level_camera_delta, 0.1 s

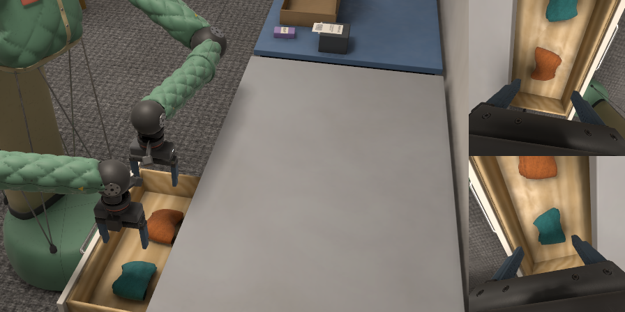R -283 1106 1027, 3 100 0, 97 -3 -22, 95. L -224 1073 1227, 0 100 1, -98 0 22, 100. Base. Camera 1919, 0 63 78, 100 1 0

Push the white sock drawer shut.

R455496508497500486468 L498499500500500500500
